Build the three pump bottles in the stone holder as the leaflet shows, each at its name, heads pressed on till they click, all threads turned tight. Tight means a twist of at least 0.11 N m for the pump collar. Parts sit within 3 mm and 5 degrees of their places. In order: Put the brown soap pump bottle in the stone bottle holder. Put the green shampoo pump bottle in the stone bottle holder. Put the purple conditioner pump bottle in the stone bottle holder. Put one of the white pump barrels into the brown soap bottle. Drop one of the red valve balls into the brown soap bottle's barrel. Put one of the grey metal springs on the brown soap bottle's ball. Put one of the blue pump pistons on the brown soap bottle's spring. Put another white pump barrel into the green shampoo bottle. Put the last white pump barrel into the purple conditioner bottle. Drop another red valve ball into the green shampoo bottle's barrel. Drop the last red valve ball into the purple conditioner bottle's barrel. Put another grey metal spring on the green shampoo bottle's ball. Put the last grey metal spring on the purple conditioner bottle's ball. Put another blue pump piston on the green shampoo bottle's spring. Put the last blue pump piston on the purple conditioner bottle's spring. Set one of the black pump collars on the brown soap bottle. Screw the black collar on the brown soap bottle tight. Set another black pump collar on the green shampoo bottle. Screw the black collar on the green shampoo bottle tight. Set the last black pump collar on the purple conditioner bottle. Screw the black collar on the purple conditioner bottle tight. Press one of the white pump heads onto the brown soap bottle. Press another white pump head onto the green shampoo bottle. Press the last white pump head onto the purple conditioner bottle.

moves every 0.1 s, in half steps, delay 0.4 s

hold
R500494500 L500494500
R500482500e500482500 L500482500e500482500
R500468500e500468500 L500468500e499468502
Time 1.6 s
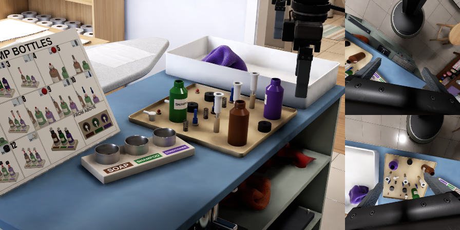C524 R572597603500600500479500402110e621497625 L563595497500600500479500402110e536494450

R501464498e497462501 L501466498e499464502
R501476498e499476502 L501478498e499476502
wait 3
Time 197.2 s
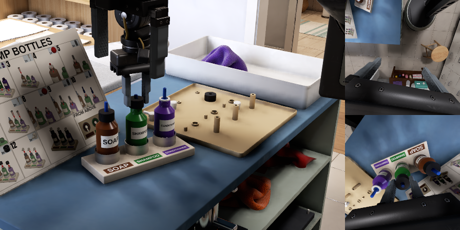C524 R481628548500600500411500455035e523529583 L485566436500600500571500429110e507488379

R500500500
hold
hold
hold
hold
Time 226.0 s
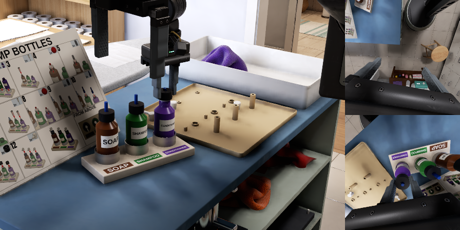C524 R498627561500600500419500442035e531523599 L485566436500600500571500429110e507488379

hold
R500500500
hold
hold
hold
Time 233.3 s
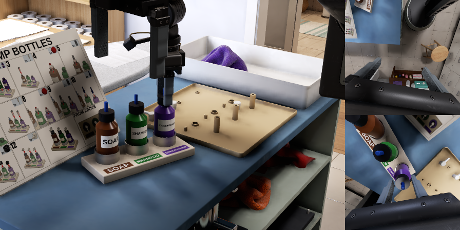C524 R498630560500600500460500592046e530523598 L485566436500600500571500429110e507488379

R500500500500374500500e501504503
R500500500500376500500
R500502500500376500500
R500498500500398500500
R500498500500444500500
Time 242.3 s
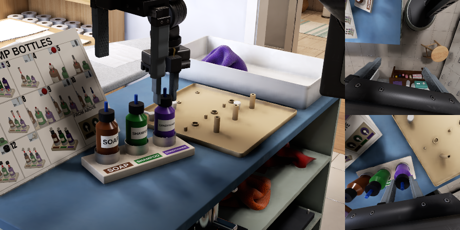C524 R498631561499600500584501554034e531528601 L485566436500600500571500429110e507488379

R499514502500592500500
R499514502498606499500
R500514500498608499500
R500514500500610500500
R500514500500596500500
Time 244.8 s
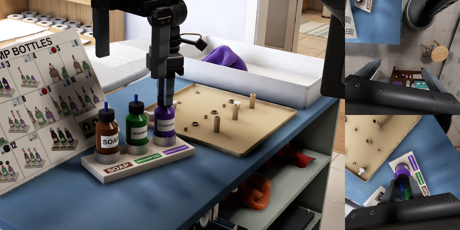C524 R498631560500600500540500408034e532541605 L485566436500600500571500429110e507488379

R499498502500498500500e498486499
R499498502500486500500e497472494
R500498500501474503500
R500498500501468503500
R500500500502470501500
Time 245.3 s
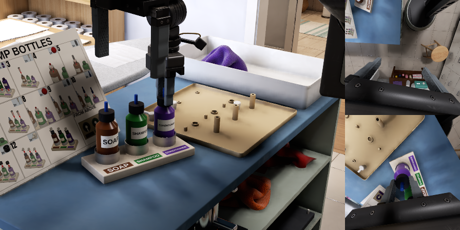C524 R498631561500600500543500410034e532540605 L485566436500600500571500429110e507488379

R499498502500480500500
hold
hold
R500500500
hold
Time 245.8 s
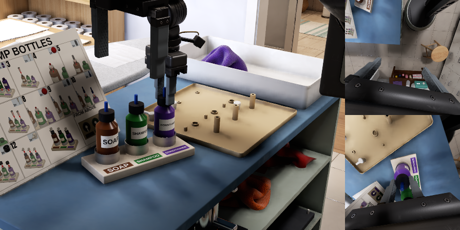C524 R498631561500600500560500420034e532536604 L485566436500600500571500429110e507488379

R500500500500500500511
hold
hold
hold
hold
hold
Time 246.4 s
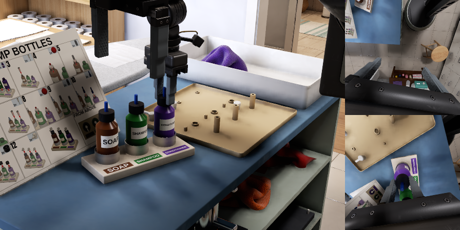C524 R498631561500600499563500422034e532536604 L485566436500600500571500429110e507488379

R500488500
R500468500
R499448502e504450500
R501436503500502500500e505432496
R497440519502510501500e512438506
R491456547500522500500
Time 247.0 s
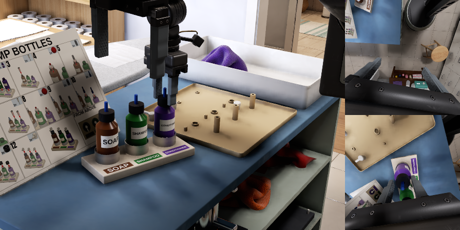C524 R498630561500600499563500422045e532536605 L485566436500600500571500429110e507488379

R486490580500538500500
R478522603500554500500
R477552614501566498500
R477570614500572500500
R479582602500570500500e516562526
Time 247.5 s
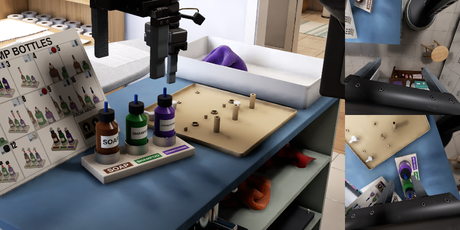C524 R497617565499600500557501418045e535523607 L485566436500600500571500429110e507488379

R483592590500570500500e508566515
R485594573502562501500e504576505
R490590554502550501500
R494582533502534501500
R496562516501518503500
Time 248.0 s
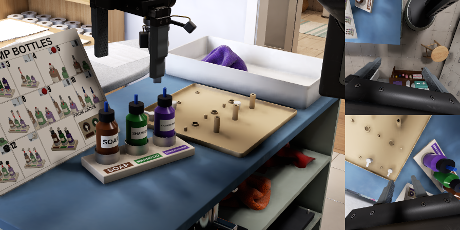C524 R492629592500600500505500400045e541534616 L485566437500600500571500429110e507488379

R498542504
R500522500
R499510497500500500500
hold
hold
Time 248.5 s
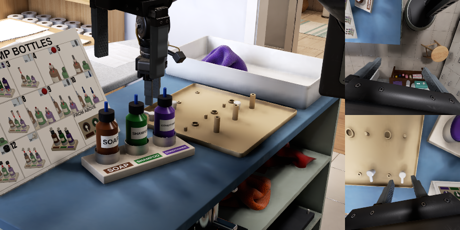C524 R489650604500600500467500406045e541551616 L485566437500600500571500429110e507488379

hold
R502514501500500500495
R502528501
R503536499
R498532499
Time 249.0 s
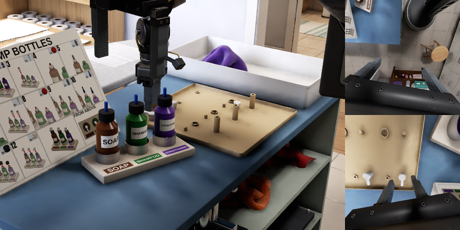C524 R489653604500600500466500406045e541553615 L485566436500600500571500429110e507488379

R500524500
R500512500
R500504500
R500502500
hold
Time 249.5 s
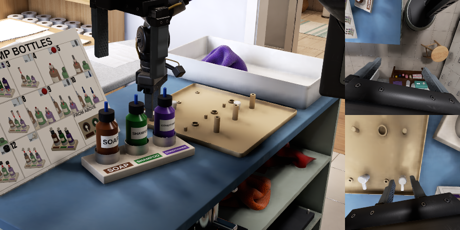C524 R489659604500600500466500406040e540557613 L485566436500600500571500429110e507488379

hold
hold
R500498500500500500460
hold
hold
hold
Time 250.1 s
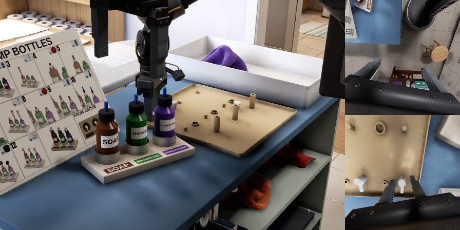C524 R489661604500600500466500406040e540559612 L485566436500600500571500429110e507488379

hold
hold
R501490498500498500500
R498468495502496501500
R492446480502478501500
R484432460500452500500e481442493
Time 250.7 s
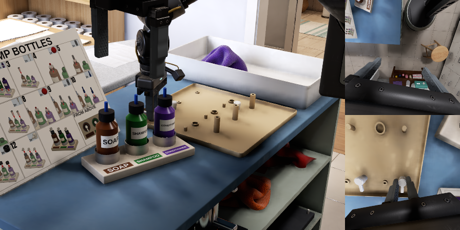C524 R489661604500600500466500406021e540559612 L485566436500600500571500429110e507488379

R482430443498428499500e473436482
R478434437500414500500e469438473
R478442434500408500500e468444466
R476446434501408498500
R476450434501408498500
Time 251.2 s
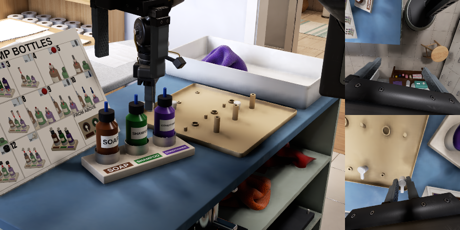C524 R487650599499600501488500401021e539551613 L485566437500600500571500429110e507488379

R474450433500408500500
R475452431498406499500
R474454428498408499500e473452439
R474456428500408500500e474450433
R475458426500406500500e478460434
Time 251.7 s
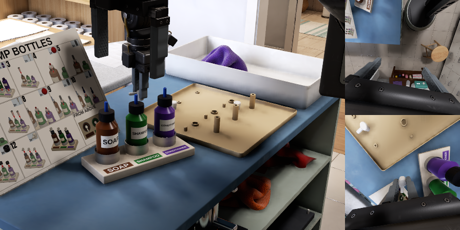C524 R480634581500600501570501428020e530535601 L485566436500600500571500429110e507488379

R475460426500406500500e480476438
R473460425499406502500e482474434
R472462427499406502500e484474431
R471464425500406500500e485480425
R471470420500414500500e485492420
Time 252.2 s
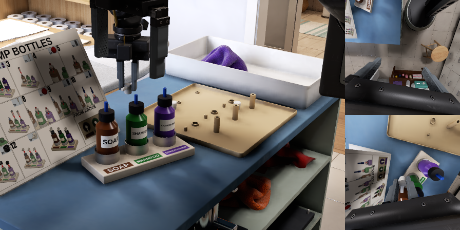C524 R475625564500600500600500494020e525526589 L485566436500600500571500429110e507488379

R471476420500432500500e487504421
R475490431499452502500e488516431
R483508455500476500500e491530452
R491520478
R498518495
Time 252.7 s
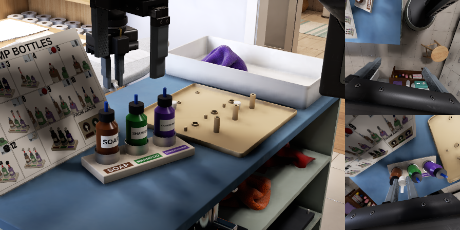C524 R467616545500600500575500566020e521521571 L485566436500600500571500429110e507488379

R500510500
hold
hold
hold
hold
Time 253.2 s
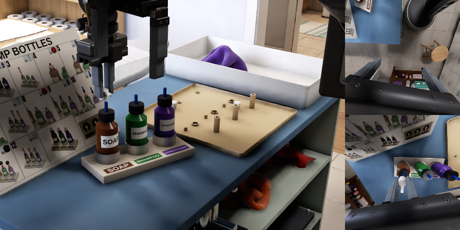C524 R464618536500600500563500577020e519526559 L485566436500600500571500429110e507488379

R501500503
hold
hold
hold
hold
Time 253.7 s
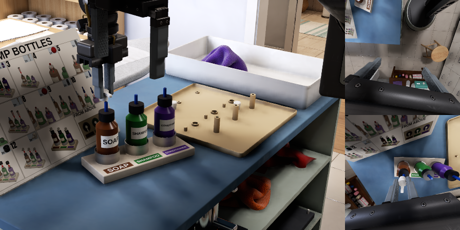C524 R464618536500600500563500577020e519526559 L485566436500600500571500429110e507488379

R503502499500498500500
R506506501500496500500
R505508503
R504510502
R500510500
R500510500
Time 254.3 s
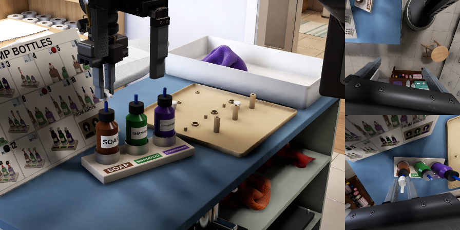C524 R464618536500600500563500578020e519526560 L485566436500600500571500429110e507488379

R500510500
R500498500
hold
hold
hold
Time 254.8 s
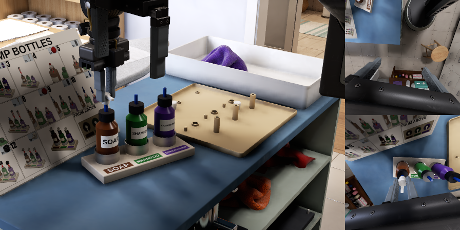C524 R465620537500600500562500578020e519527560 L485566436500600500571500429110e507488379

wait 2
R500506500
R500512500
R502516501
R502518501
R500520500
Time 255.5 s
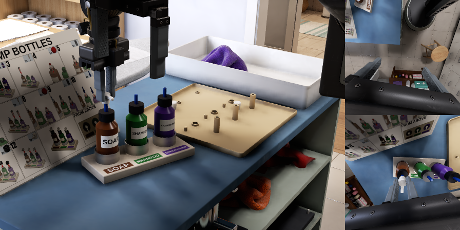C524 R465620537500600500562500578020e519527560 L485566436500600500571500429110e507488379

R500522500500500500500
R502522501
hold
R502508501
R500502500
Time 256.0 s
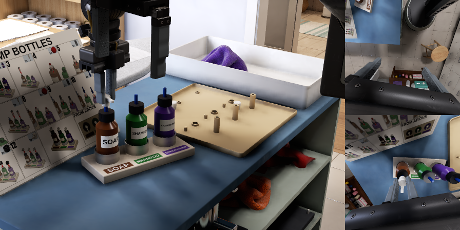C524 R465622537500600500562500578020e518529560 L485566436500600500571500429110e507488379

hold
hold
R502502501
hold
hold
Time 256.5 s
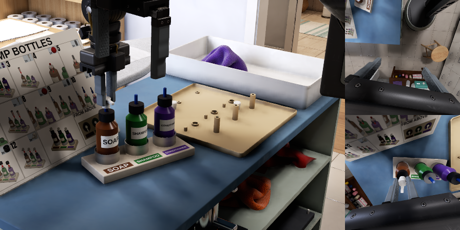C524 R465623536500600500562500578020e518529560 L485566436500600500571500429110e507488379

R499502502500500500513
hold
hold
hold
R500496500
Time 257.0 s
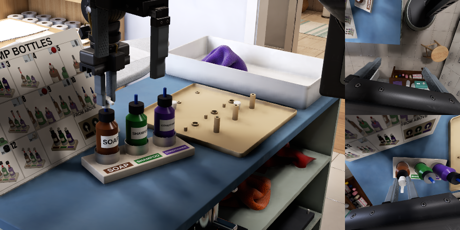C524 R465623537500600500562500578020e518529560 L485566436500600500571500429110e507488379

R502478501
R506460505
R524454524500502500500
R545462548500508500500
R569482576500518500500
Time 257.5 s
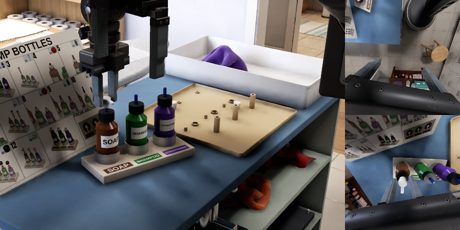C524 R465622537500600500562500578033e518529560 L485566436500600500571500429110e507488379

R586498594498526499500
R594512602498532499500e547488635
R595516603498534499500e553496624
R595522599501536498500
R596528597501536498500
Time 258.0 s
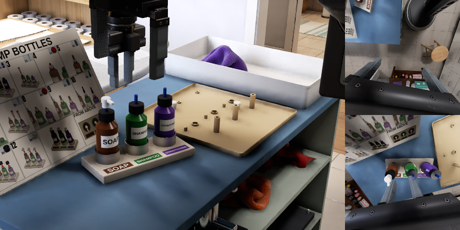C524 R475614547499600500568500573033e522520576 L485566436500600500571500429110e507488379

R594532598501538498500
R594534600499538497500
R594536600498536499500e583524592
R593538600500536500500e588522586
R592538597500536500500e596526581
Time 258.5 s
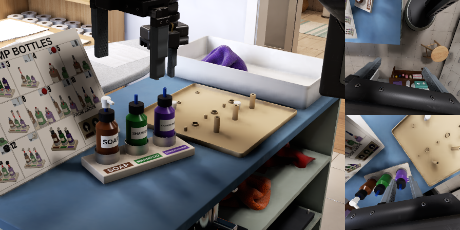C524 R499619572499600500587501549033e536521608 L485566436500600500571500429110e507488379

R591540594501536498500e599530574
R591546594501536498500e606546568
R589548593500536500500e615552561
R588554595500536500500e615544552
R584556591500534500500e606540539
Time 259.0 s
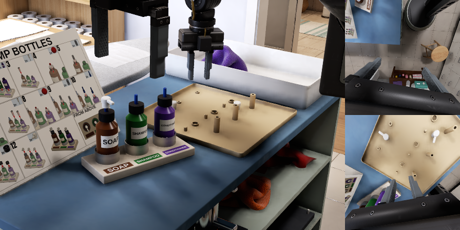C524 R523629597499600500598501519033e558527631 L485566436500600500571500429110e507488379

R572556575500524500500e593544525
R558556562500516500500e575546516
R538548540e539528507
R520542522e511518501
R509530509e503518499
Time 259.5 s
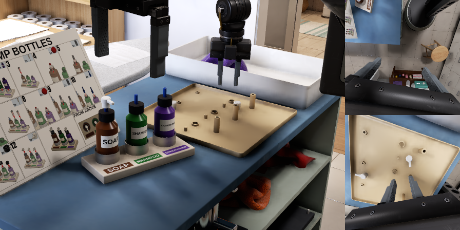C524 R545642621500600499599500488033e586538645 L485566437500600500571500429110e507488379

R501514503
R500506500
hold
hold
hold
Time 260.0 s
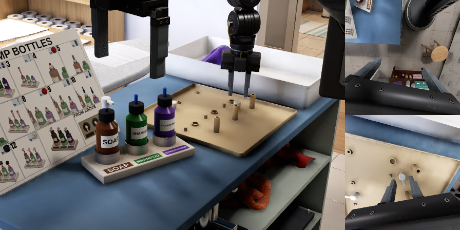C524 R552653628500600499599500484033e597545648 L485566436500600500571500429110e507489379

R498514499
R498528499
R501534498501502498500
R500532500
R500522500502500501500
R500514500
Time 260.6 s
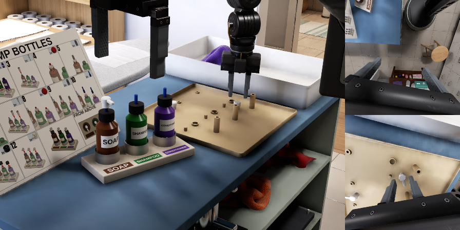C524 R552654628499600499599500484033e596546647 L485566436500600500571500429110e507488379

hold
hold
hold
R502500501500500500467
hold
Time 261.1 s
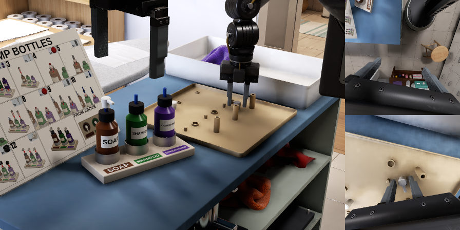C524 R552661628500600500599500483033e594550647 L485566436500600500571500429110e507488379

hold
hold
R501496498
R497478496
R493454492500498500500
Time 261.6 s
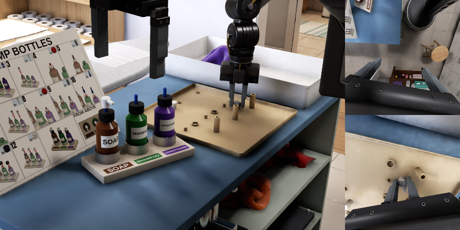C524 R552661628500600500599500483021e594550647 L485566436500600500571500429110e507488379

R478428477500494500500
R463412458500488500500e471456496
R444412438501480498500e440450489
R431416424501474498500
R425428414499472497500
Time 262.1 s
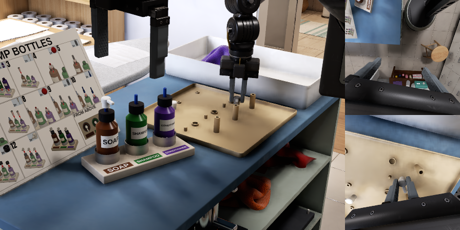C524 R551655627499600500599501484021e595548647 L485566437500600500571500429110e507488379

R422436412498474499500
R419442409498472499500
R419448409500472500500e395462441
R420454407500472500500e399462434
R416456405500474500500
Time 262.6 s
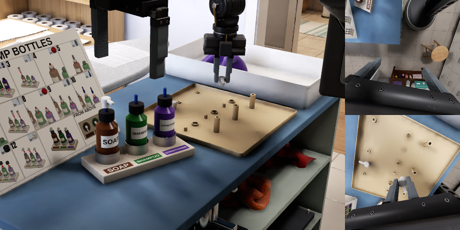C524 R536634610500600500600500503021e580537644 L485566436500600500571500429110e507488379

R414458404500474500500
R416464405500472500500
R416468405500472500500e418468406
R414470401499472502500e422460394
R413476403499474502500e429466389
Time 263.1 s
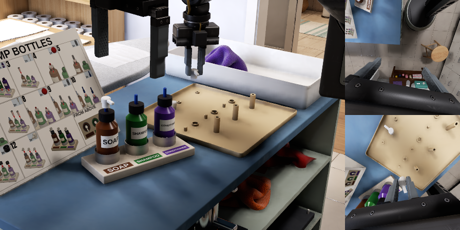C524 R514622586500600500596500527021e555529629 L485566436500600500571500429110e507488379

R418482406499476502500e440484395
R428490418500484500500e450500405
R439498430499490502500e460508416
R459514454e473510439
R477522475499498502500e484514465
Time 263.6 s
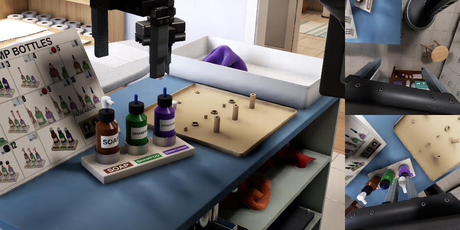C524 R493615562500600500587500549021e534521604 L485566436500600500571500429110e507488379

R489520490e492514485
R496514498e496514495
hold
hold
hold
